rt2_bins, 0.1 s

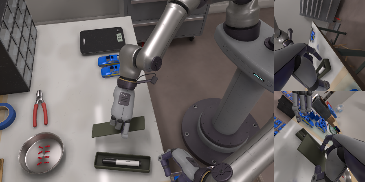R 741 -8 76, 24 -5 -97, 60 80 10, 19, tips 16 22 117, 26 83 114, 5 32 79, -11 28 71. L 706 196 68, 57 -31 -76, 39 92 -8, 41, tips 17 -8 137, 26 -94 139, 6 -37 99, -11 -31 88. Camera 905 373 828, -31 -51 -80, -85 52 0

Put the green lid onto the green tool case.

0 133 142 125 126 126 126 245 128 128 128 128 128 128 128 128 128 128 128 128 128 128 128 128 128 128 157 128 128 128 128 128 128 128 128 128 128 128 128
